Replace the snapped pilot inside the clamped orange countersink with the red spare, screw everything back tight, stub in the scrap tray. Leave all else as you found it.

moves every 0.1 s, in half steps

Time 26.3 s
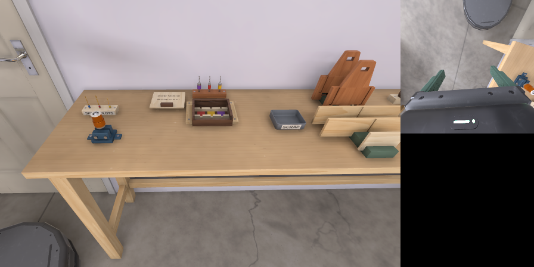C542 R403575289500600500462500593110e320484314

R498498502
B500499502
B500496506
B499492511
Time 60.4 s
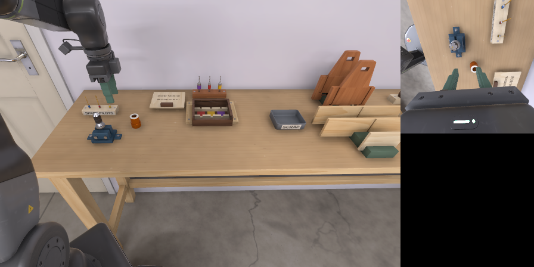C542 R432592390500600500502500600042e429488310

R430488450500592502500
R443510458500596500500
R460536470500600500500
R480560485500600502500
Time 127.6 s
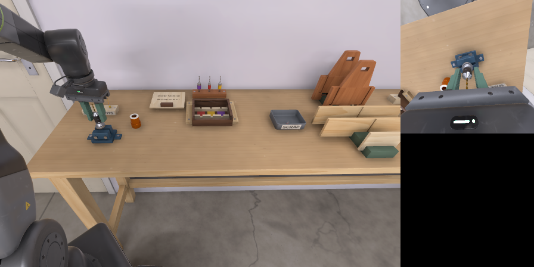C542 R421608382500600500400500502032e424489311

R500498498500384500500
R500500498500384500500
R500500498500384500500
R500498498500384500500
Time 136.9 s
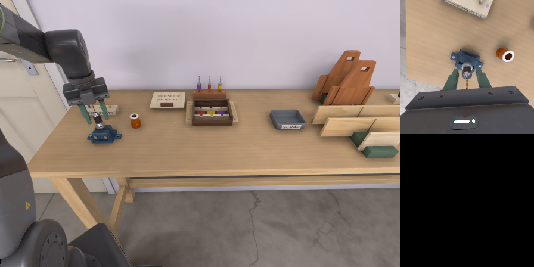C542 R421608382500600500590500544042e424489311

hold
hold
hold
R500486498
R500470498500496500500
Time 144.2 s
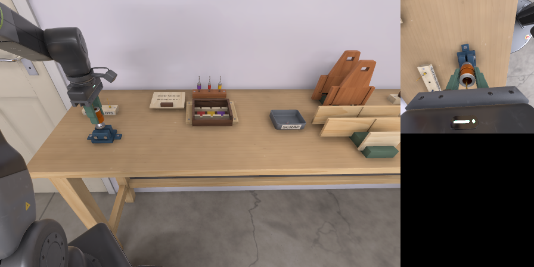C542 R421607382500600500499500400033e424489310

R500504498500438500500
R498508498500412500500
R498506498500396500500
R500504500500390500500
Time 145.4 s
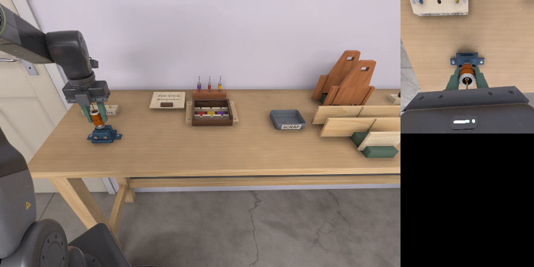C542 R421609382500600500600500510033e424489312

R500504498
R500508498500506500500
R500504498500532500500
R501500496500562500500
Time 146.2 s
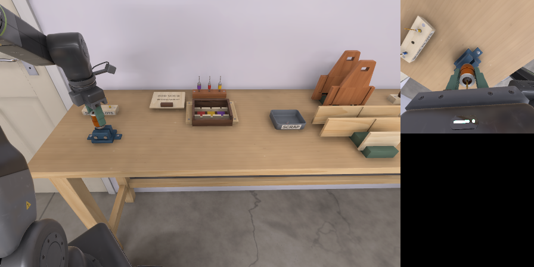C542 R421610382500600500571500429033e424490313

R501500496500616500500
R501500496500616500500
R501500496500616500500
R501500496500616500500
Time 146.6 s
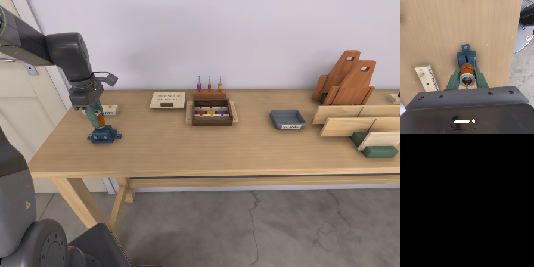C542 R421610382500600500490500401033e423490312

R501500496500616502500
R501500496500616502500
R501500496500616500500
R501500496500618502500
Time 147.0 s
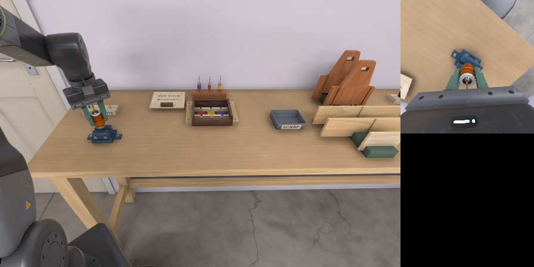C542 R421610382500600500416501446033e423490312

R501500496500618502500
R501500496500616502500
R501498496500616502500
R501498496500616502500
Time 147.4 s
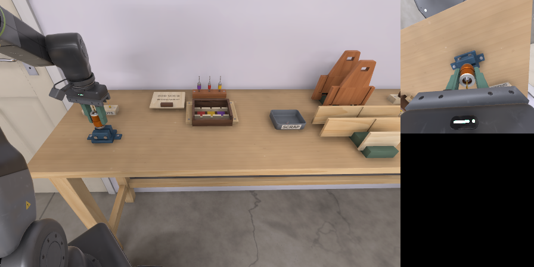C542 R421610382501600500402500521033e423490312

R501498496500616502500
R500498498500616502500
R500498498500616502500
R500498498502616502500
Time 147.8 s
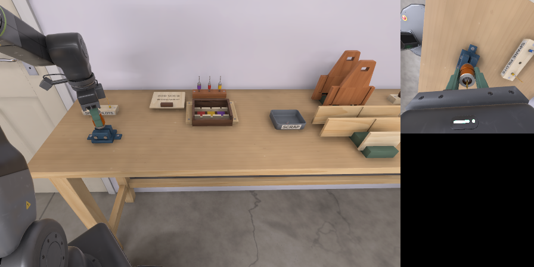C542 R421610382500600500455500589033e423490313

R500498498502616500500
R500498498500618500500
R500498498500616500500
R500498498502612500500
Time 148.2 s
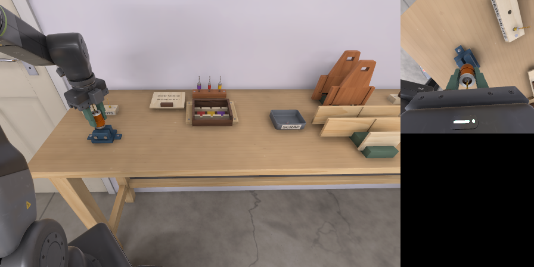C542 R421610382500600500542500591033e423490313

R500498498500598500500
R500498498500578500511
R501498496500544500500
R501498496500514500500
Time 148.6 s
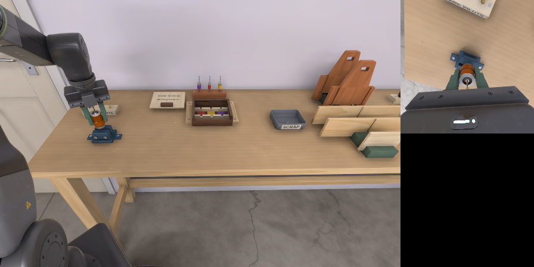C542 R421610382500600500590500544033e423490313

hold
hold
hold
R500500498500468500500
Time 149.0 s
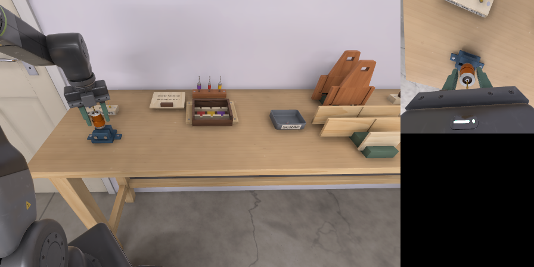C542 R421610382500600500590500543044e423490313

R500500498500434500500
R500498498500410500500
R500498498502392500500
R500498498502384500500
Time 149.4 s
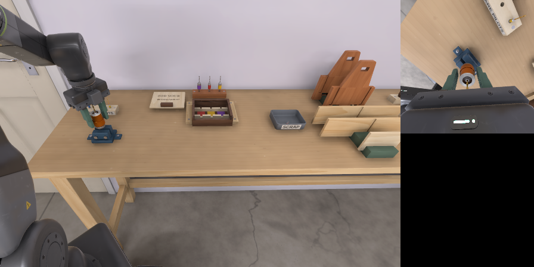C542 R421610382500600500545500589044e423490313

R500498498500384500500
R500500498500384500500
R500500498500384500500
R500498498500384498500
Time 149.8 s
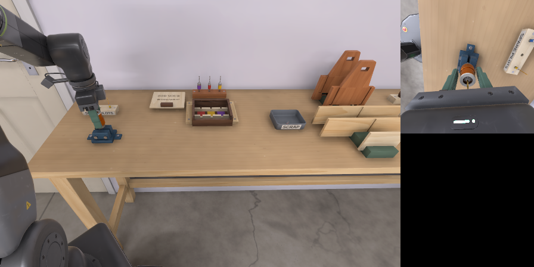C542 R421610382500600500458500591044e424490313

R500498498500384498500
R498498498500384500500
R500500498500384500500
R500500498500384500500
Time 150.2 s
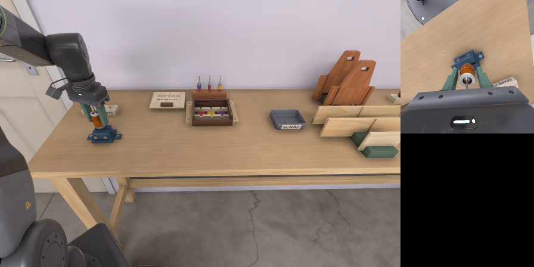C542 R421610382500600500403500524044e423490313

R500498498500384500500
R500498498500384500500
R500498498500384500500
R500498498500384500500
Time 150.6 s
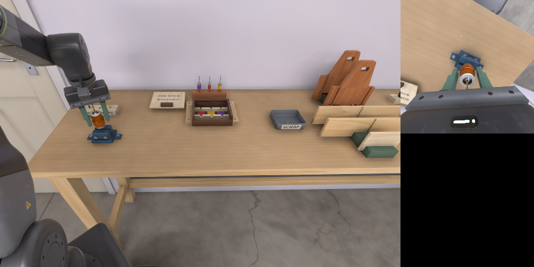C542 R421610382500600500420500440044e424490313

R500500498500384500500
R498500498500384500500
R498498498502384500500
R500498498502384500500
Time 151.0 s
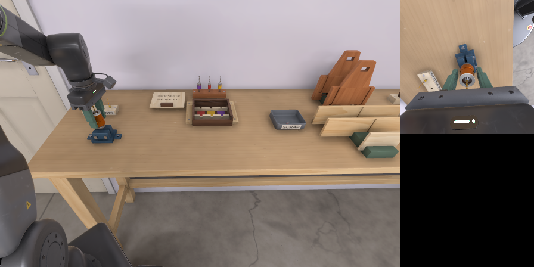C542 R421610382500600500486500401044e423490313

R500498498500384498500
R500500498500384498500
R500500498500384500500
R500498498500384500500
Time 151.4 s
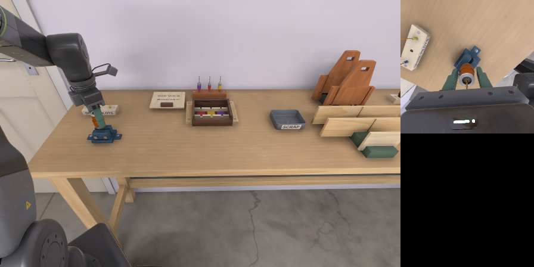C542 R421610382500600500568500427044e423490313

R500498498500386500500
R500498498500402500500
R500498498500424500478
R500498498500456500500
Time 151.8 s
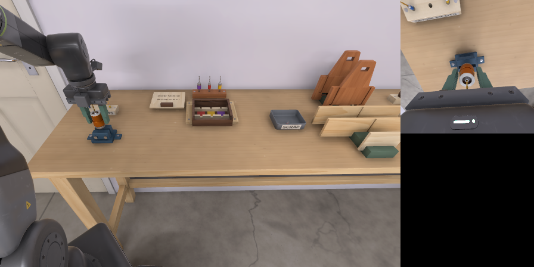C542 R421610382500600500600500497044e423490313

hold
hold
R500500498
hold
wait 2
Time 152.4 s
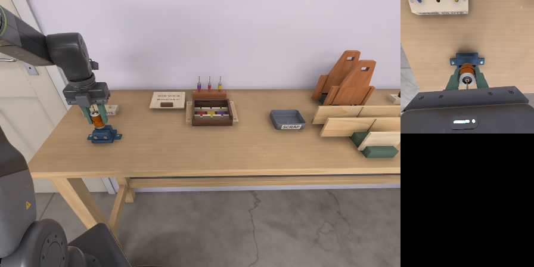C542 R421610382500600500600500510034e423490313

R500500498502532500500
R500500498502566500500
R500500498500590500500
R500500498500608500500
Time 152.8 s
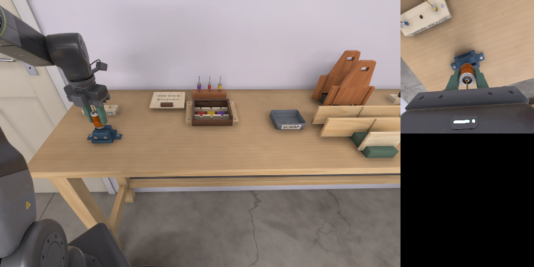C542 R421610382500600500597500476034e423490313

R500500498500614500500
R500500498500616502500
R500500498500616500500
R502500498500616500500
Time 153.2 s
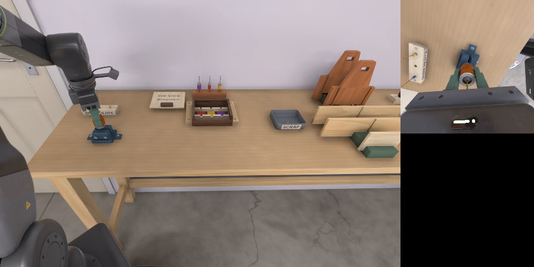C542 R421610382500600500534500406034e423490313

R502500498500616500500
R503500496500616500500
R501500496500616500500
R501500496500618500500
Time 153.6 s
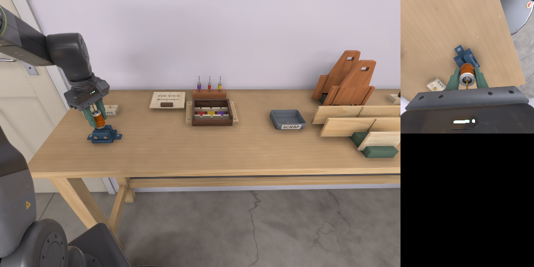C542 R421610382500600500458500409034e423490313

R501500496500616500500
R501500496500616500500
R501500496500616500500
R501500496500616500500
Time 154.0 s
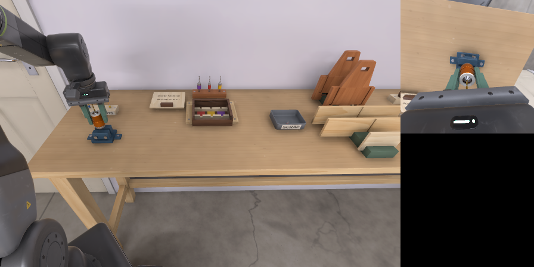C542 R421610382500600500401500487034e423490313

R501500496500616500500
R501500496500616500500
R501500496500616500500
R501500496500618500500
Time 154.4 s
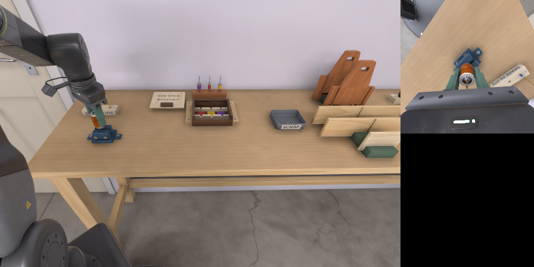C542 R421610382500600500428500569034e423490313

R501500496500618500500
R501500496500616500500
R501500496500616500500
R501500496500616500500
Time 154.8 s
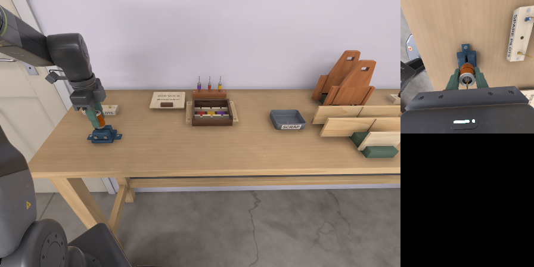C542 R421610382500600500498500600034e423490313

R500500498500616500500
R500500498500614500500
R500500498500598500500
R500500498500576500511
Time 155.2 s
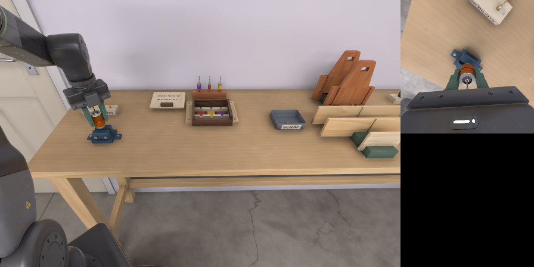C542 R421610382500600500580500560034e423490313

R500500498500544500500
hold
R500500498500502500500
hold
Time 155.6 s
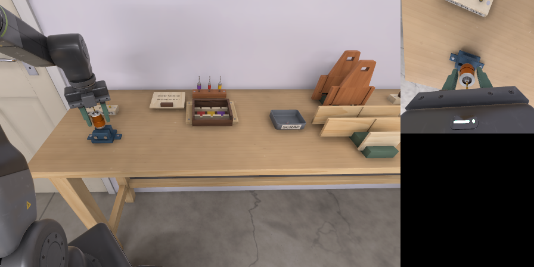C542 R421611382500600500590500543045e423490313

hold
R500498498502468500500
R500498498502434500500
R498498498500408500500
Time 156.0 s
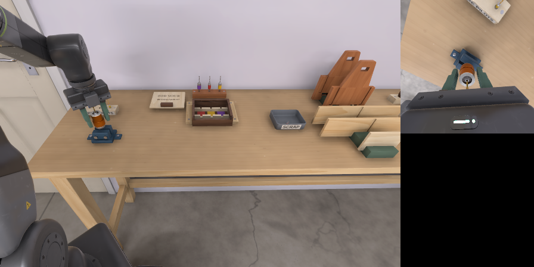C542 R421610382500600500571500571045e423490313

R498498498500392500500
R500498498500386500500
R500498498500384500500
R500500500500384500500
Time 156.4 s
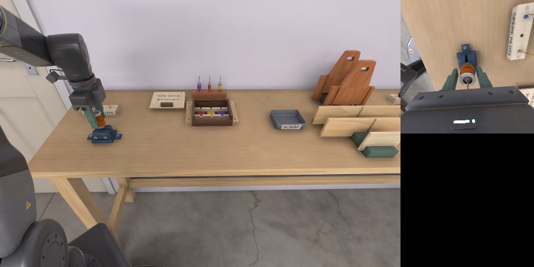C542 R421610382500600500491500600045e423490313

R500500498500384500500
R500498498500384500500
R500498498500384500500
R500498498500384500500
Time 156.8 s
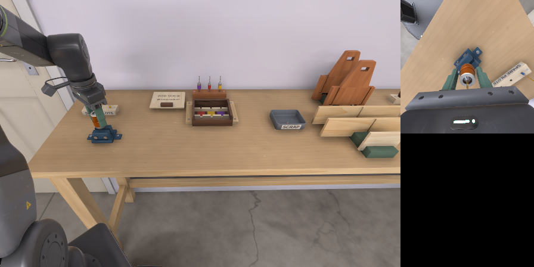C542 R421610382500600500423500564045e423490313

R500500498500384500500
R500500498502384500500
R500498498502384500500
R500498498500384498500
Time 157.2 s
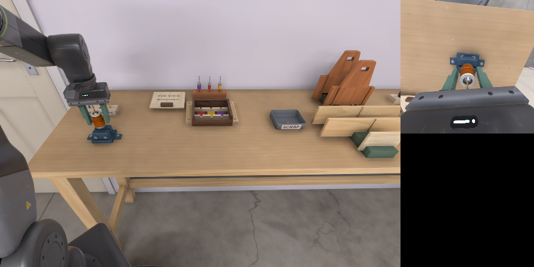C542 R421610382500600500405500470045e424490313

R498498498500384498500
R498500498500384500500
R500498498500384500500
R500498498500384500500
